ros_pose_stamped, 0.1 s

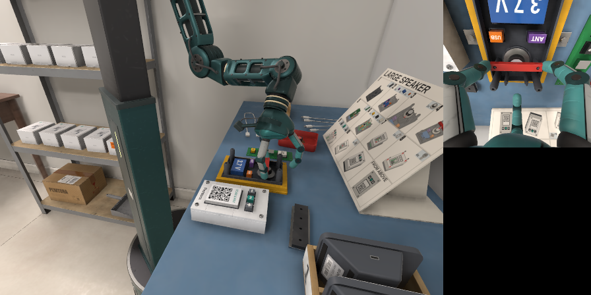R 144 -412 899, 10 -12 -99, 98 20 7, 89, tips 0 -59 152, 49 28 153, -37 22 152. Base. Camera -290 -746 1239, 52 71 -48, 81 -59 0
pose: {position: {x: 0.1444, y: -0.4117, z: 0.8992}, orientation: {x: 0.632, y: 0.771, z: -0.016, w: 0.079}}
gripper: {position: 0.0888}
thumb: {thumb_x: 0.0000, thumb_y: -0.0585, thumb_z: 0.1523}
index: {index_x: 0.0489, index_y: 0.0282, index_z: 0.1526}
middle: {middle_x: -0.0373, middle_y: 0.0215, middle_z: 0.1516}
base: {forward: 0.0000, left: 0.0000, turn_left: 0.000}

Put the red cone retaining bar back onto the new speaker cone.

pose: {position: {x: 0.1445, y: -0.4119, z: 0.8980}, orientation: {x: 0.631, y: 0.772, z: -0.016, w: 0.079}}
gripper: {position: 0.0566}
thumb: {thumb_x: 0.0000, thumb_y: -0.0437, thumb_z: 0.1513}
index: {index_x: 0.0301, index_y: 0.0169, index_z: 0.1501}
middle: {middle_x: -0.0286, middle_y: 0.0166, middle_z: 0.1501}
